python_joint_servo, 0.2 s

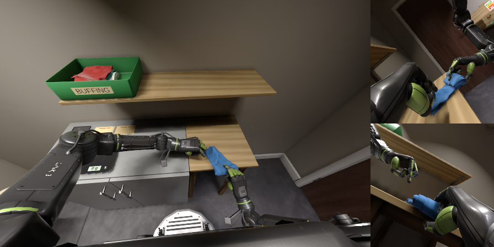R joints -1 50 -75 90 -108 -80 151, 331 -230 804, 90 23 -38, 39 0 92, 19, tips 15 23 124, 15 72 125, 6 43 73, -10 40 65, -21 39 59. L joints 68 18 -113 77 15 35 47, 390 -122 870, -9 -66 -75, 11 74 -66, 0, tips 21 -44 80, 17 -48 125, 6 -43 74, -10 -40 66, -22 -38 60. Torso joints 474. Base. Camera 101 -8 1441, 67 -5 -74, -8 -100 0
right.servo_j([-0.012, 0.878, -1.304, 1.562, -1.889, -1.404, 2.642])
right.gripper.move(0.019)
right.move_thumb(0.015, 0.023, 0.124)
right.move_index(0.015, 0.072, 0.125)
right.move_middle(0.006, 0.043, 0.073)
right.move_ring(-0.010, 0.040, 0.065)
right.move_little(-0.021, 0.039, 0.059)
left.servo_j([1.192, 0.316, -1.978, 1.338, 0.255, 0.613, 0.817])
left.gripper.move(0.000)
left.move_thumb(0.021, -0.044, 0.080)
left.move_index(0.017, -0.048, 0.125)
left.move_middle(0.006, -0.043, 0.074)
left.move_ring(-0.010, -0.040, 0.066)
left.move_little(-0.022, -0.038, 0.060)
torso.move(0.474)
base.move(0.000, 0.000, 0.000)

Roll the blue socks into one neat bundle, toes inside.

right.servo_j([-0.011, 0.874, -1.303, 1.552, -1.899, -1.416, 2.646])
right.gripper.move(0.017)
right.move_thumb(0.015, 0.025, 0.124)
right.move_index(0.015, 0.070, 0.126)
right.move_middle(0.006, 0.043, 0.075)
right.move_ring(-0.010, 0.040, 0.067)
right.move_little(-0.021, 0.039, 0.060)
left.move_thumb(0.021, -0.045, 0.081)
left.move_index(0.017, -0.048, 0.124)
left.move_middle(0.006, -0.044, 0.074)
